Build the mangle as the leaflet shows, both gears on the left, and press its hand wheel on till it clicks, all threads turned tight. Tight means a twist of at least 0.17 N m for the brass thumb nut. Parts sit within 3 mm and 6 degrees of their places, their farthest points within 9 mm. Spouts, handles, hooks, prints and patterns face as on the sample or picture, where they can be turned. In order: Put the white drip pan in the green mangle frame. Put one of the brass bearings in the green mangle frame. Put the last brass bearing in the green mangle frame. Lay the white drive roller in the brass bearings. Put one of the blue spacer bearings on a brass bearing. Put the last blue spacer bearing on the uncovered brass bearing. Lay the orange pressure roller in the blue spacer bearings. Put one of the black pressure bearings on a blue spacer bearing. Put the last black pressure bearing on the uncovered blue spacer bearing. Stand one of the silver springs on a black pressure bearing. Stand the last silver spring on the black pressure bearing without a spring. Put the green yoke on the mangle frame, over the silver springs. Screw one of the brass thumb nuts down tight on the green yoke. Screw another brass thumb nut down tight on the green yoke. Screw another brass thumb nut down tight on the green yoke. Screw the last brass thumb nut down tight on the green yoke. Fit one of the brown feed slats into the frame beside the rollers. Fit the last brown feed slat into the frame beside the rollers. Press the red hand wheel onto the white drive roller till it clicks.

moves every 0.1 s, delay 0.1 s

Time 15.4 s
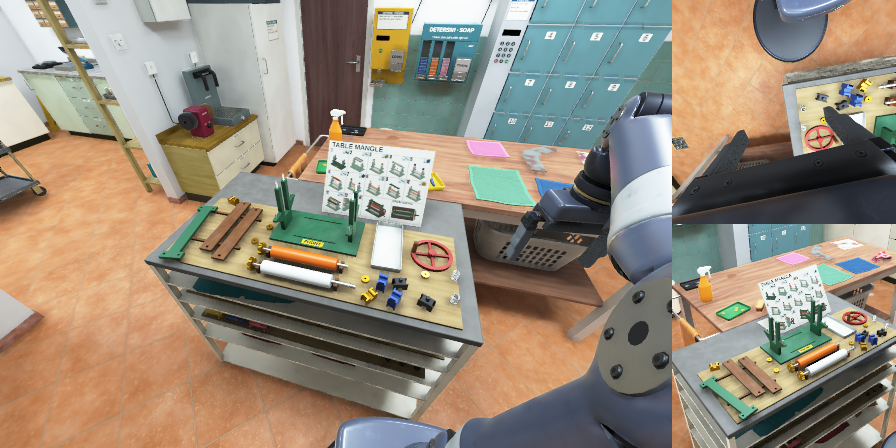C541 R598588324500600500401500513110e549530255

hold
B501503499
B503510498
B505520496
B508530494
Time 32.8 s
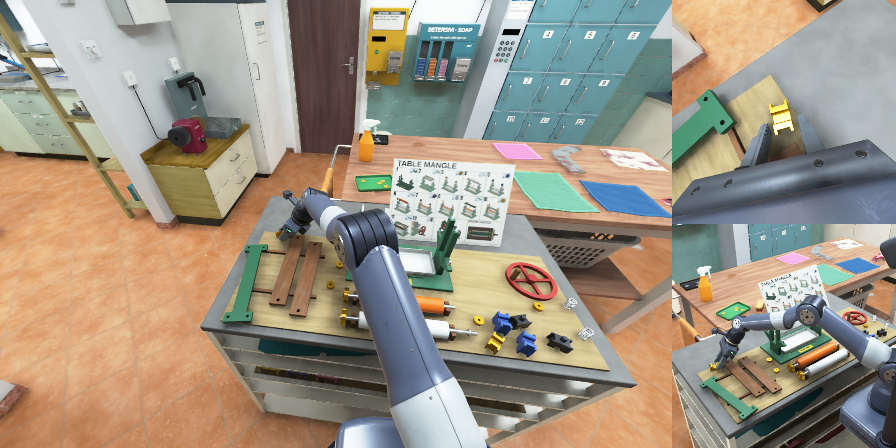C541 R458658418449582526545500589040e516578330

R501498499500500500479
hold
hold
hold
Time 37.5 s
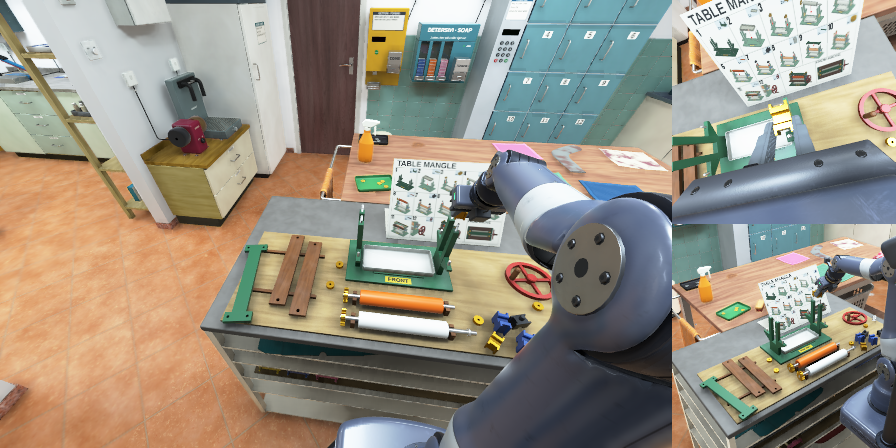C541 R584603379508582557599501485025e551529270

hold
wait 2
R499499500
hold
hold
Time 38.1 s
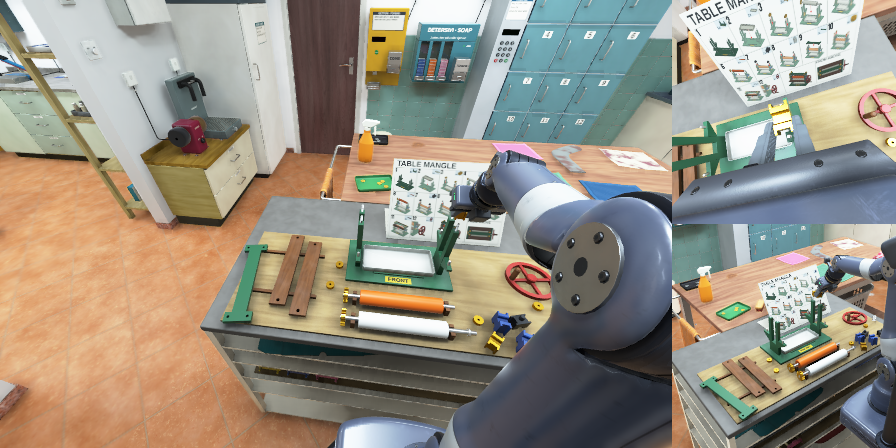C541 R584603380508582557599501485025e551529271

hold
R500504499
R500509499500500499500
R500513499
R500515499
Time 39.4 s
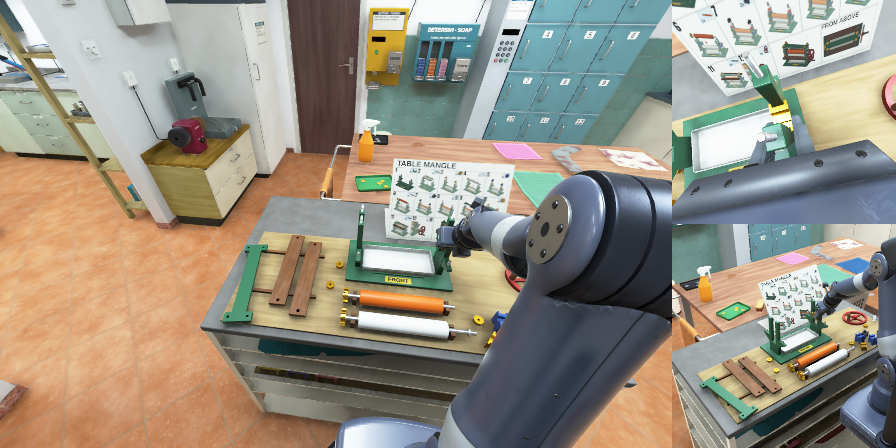C541 R584634380508582557599500485025e556533283

R500518499
R500512499
R500505499
hold
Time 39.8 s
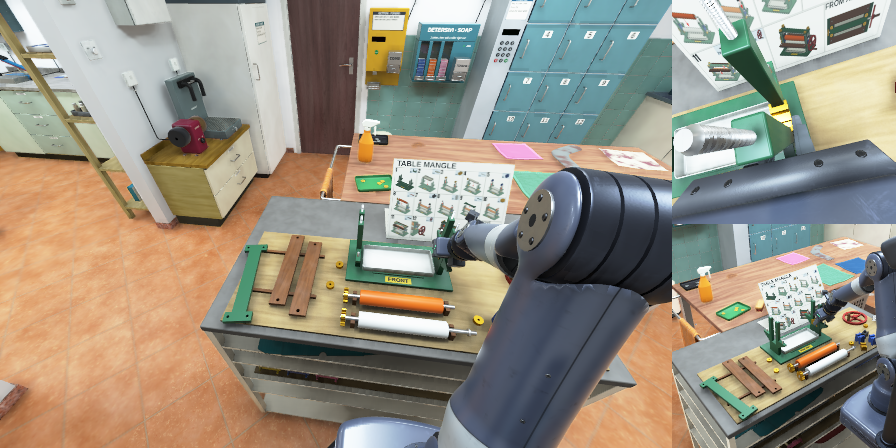C541 R584642380508582557599500485025e558535289

hold
R500501499500500500510
R500501499500500500508
hold
R501499500
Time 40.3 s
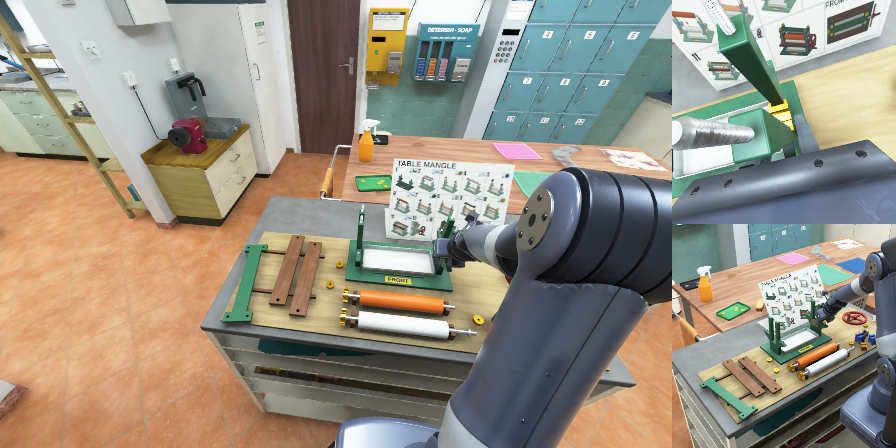C541 R584642380508582557599500485033e558535289

R501498499
R500491494
R498483488
R498476482500499500500
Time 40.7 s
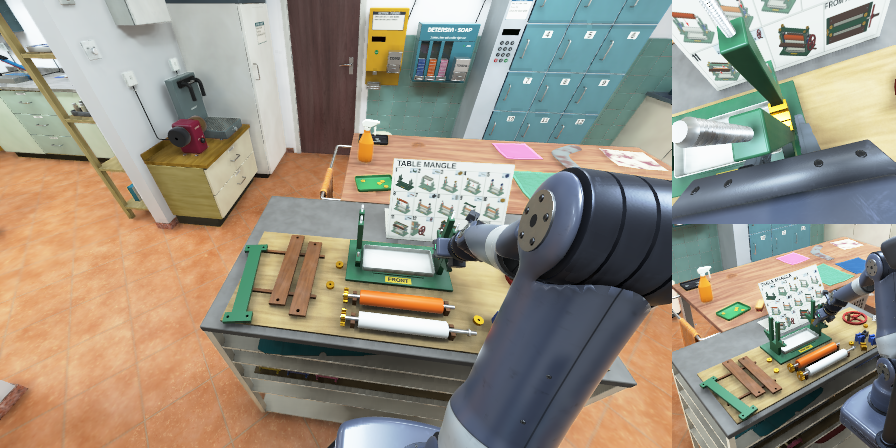C541 R584641379508582557599500485033e558535287

R498474478498497499507
R500480472494488496500
R503490466489478493500
R506500464485470491500
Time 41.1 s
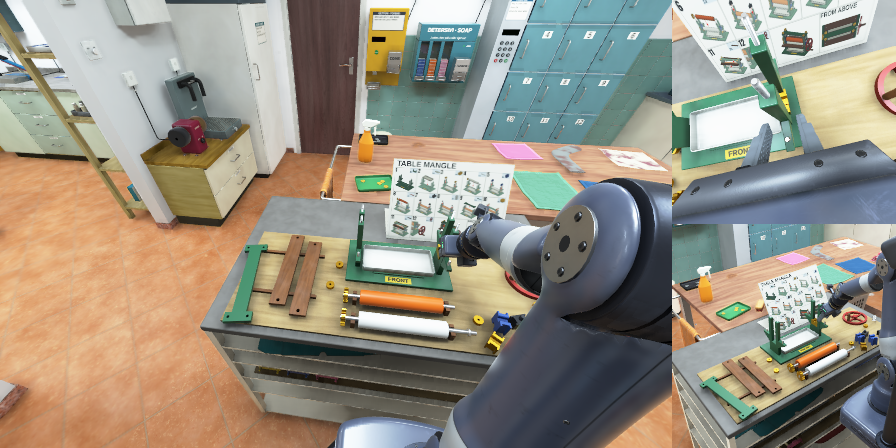C541 R583631369506584555600497494040e554530275

R507506463484464490500
R507508462484461492500
R507508462485460495500
R507508462486459498500
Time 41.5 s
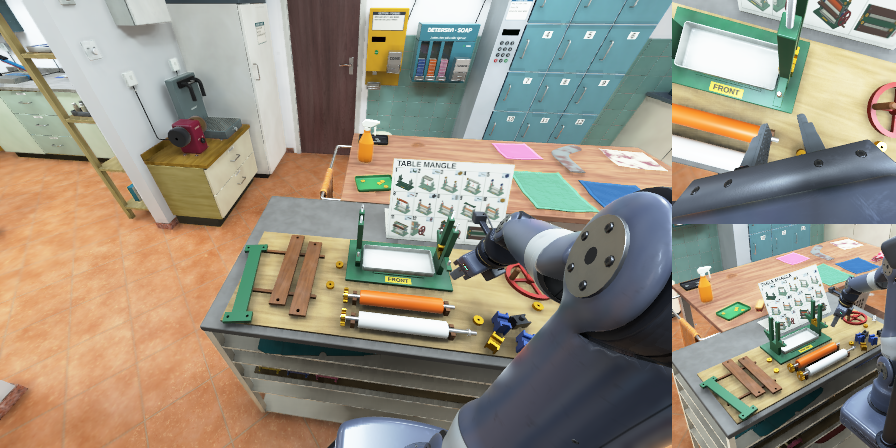C541 R586632353495594535589488544040e555530272

R507508462488458500500
R507507461490458503500
R507507463491459505500
R510508467492459507500
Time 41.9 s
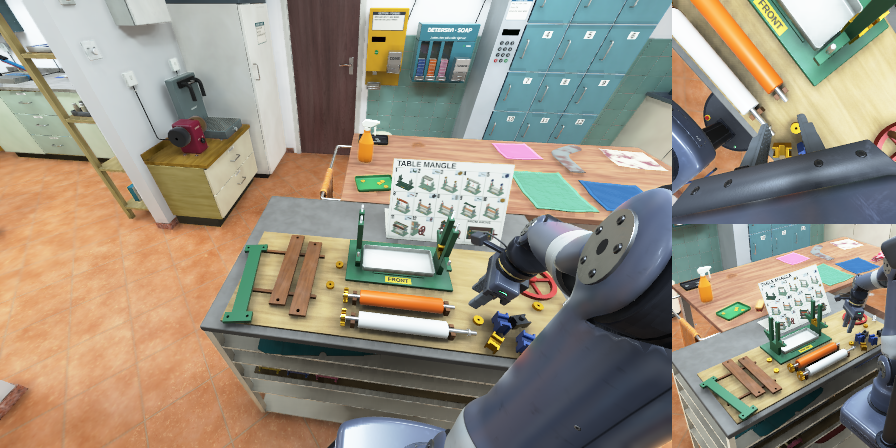C541 R588636337481598510545499589040e559531274

R513509472493458510500
R519510484494458513500
R525511496496460515500
R528513501497462518500
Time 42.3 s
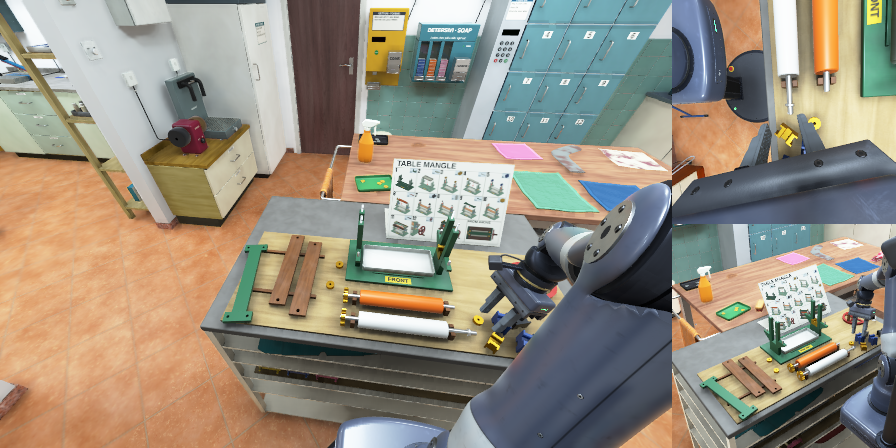C541 R594639325469594485485511598040e568535282

R526513502498465519500
R519513501499474515500
R511512500500484509500
R504507499500492505500
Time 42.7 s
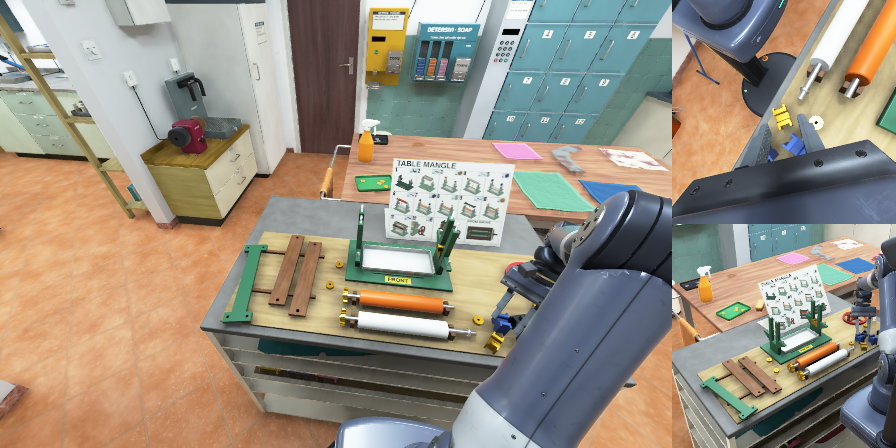C541 R605645326459584464438503578040e583547295

R501502499
hold
hold
R497508497501500499500
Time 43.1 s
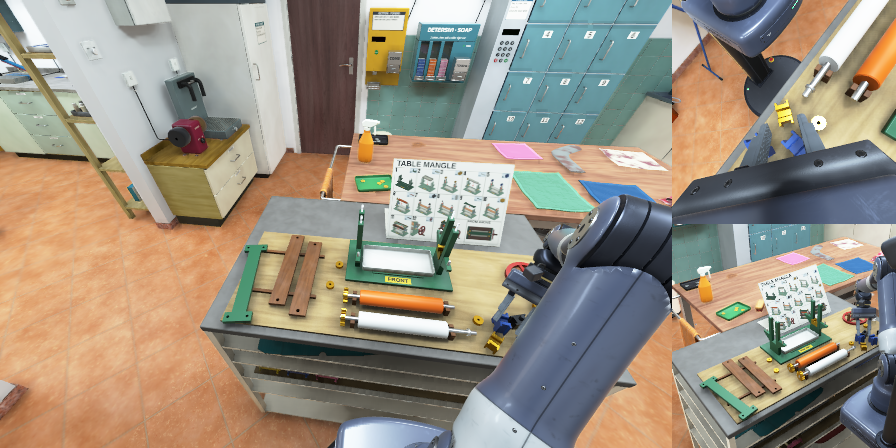C541 R606647326458582461432500573040e585550298

R495517495
R494523494
R494523494
R495517495
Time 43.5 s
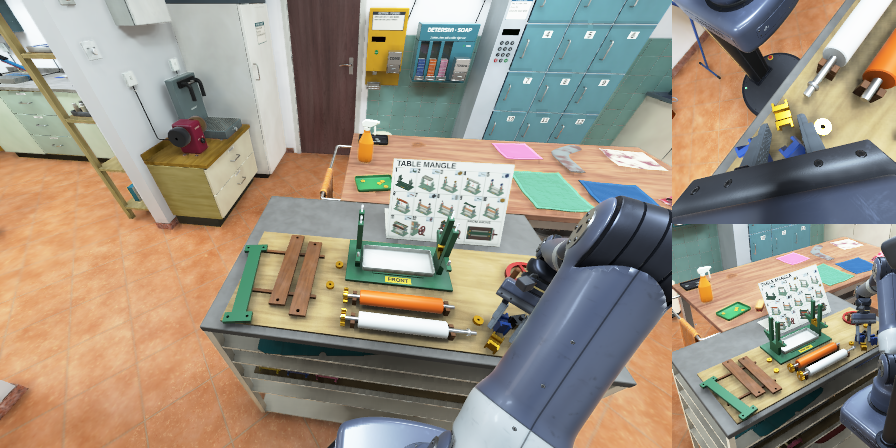C541 R604655324458582461432500573040e586551299

R497510496
R499505498
hold
hold
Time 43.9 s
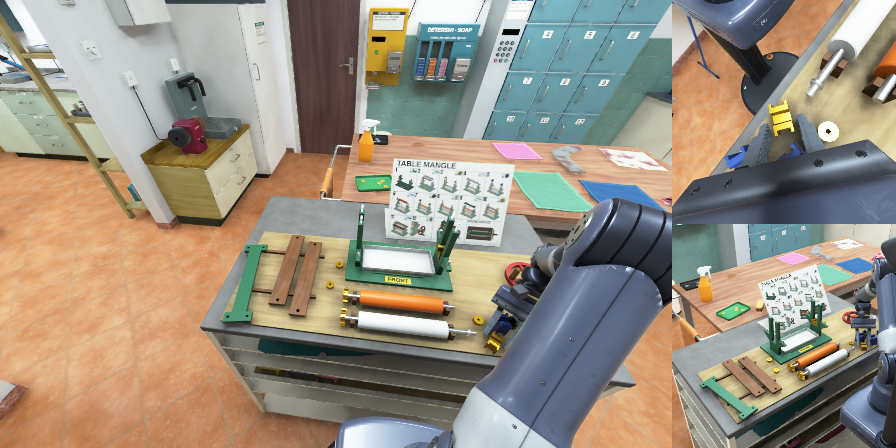C541 R603659323458582462432500573040e587552300

R500499500500500500478
hold
hold
hold
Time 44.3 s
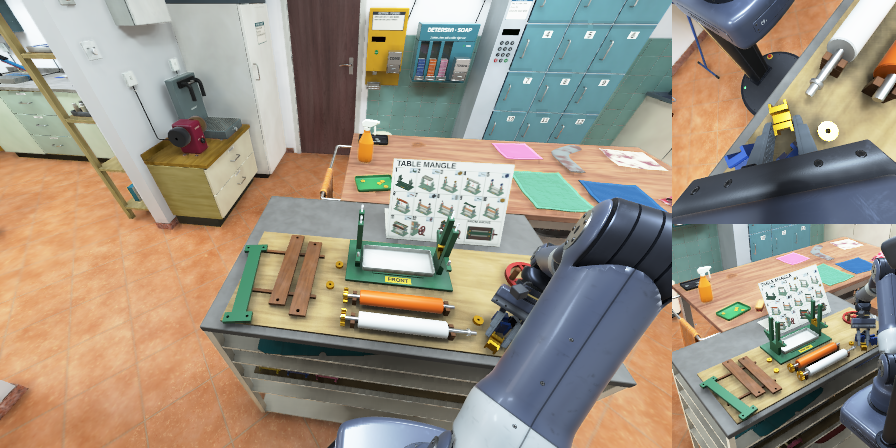C541 R603659323458582461432500573025e587552300

hold
hold
hold
R499499499500500500490
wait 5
R500490499
R500479500501500500500
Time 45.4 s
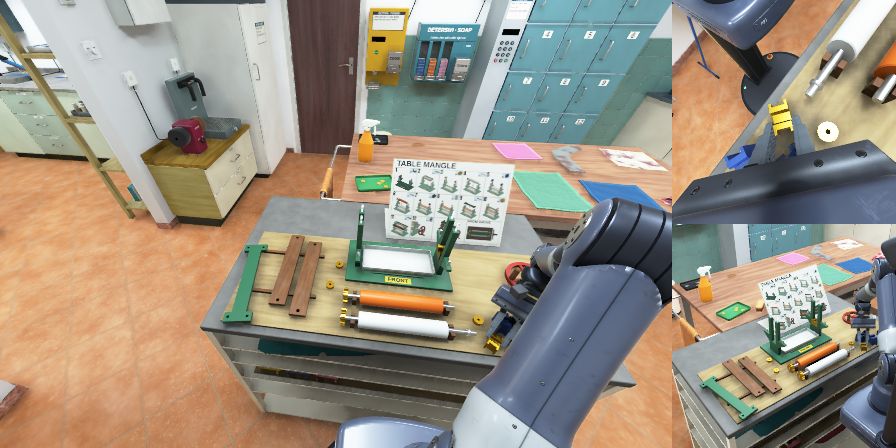C541 R603659323458582461432500573025e587552300

R498472501502498501500
R494469504505494502500
R486472510512485504500
R477476516519475506500
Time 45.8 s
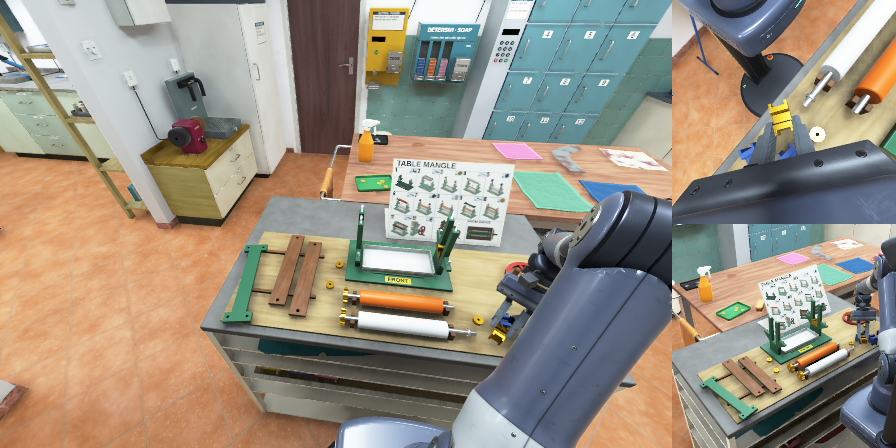C541 R601647324460584464427494568025e582547296

R471480521523469507500
R469482523525466507500
R470483523525465505500
R470483523524464503500
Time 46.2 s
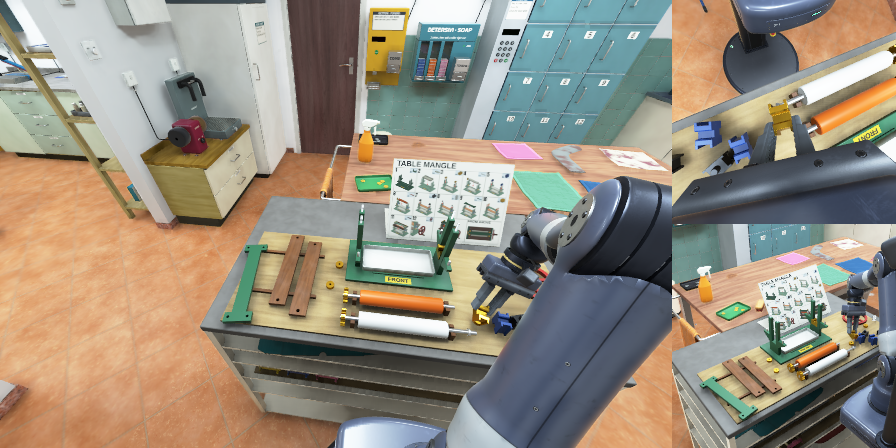C541 R589639334466591477407470521025e571539290

R470483523523463502500
R469482524523461501500
R470482524522462499500
R470482524521462497500
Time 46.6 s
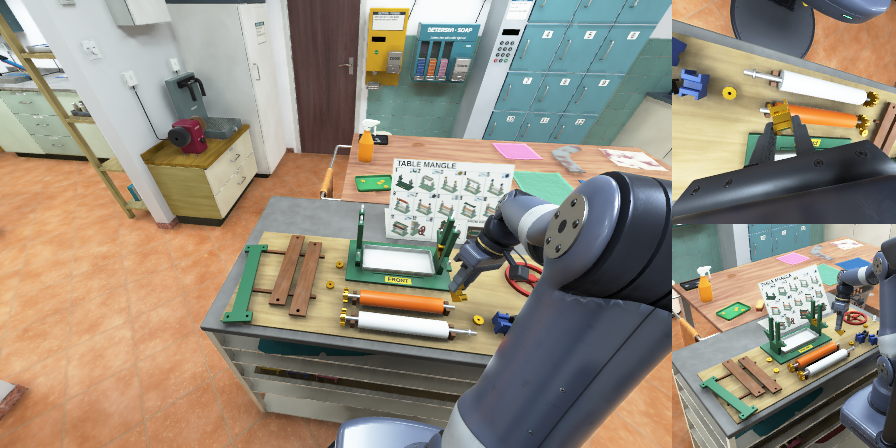C541 R576631345473596493414473458025e560534284

R470482524520461495500
R470483523519461494500
R469482523519461492500
R470481523518461490500
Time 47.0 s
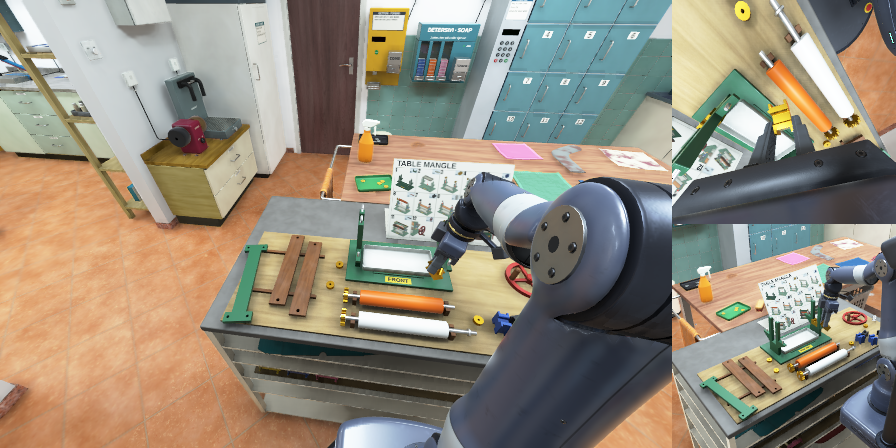C541 R563624355482598509453499412025e553531278

R471482523517462489500
R470482524516462487500
R470481524515461485500
R470480524515461484500
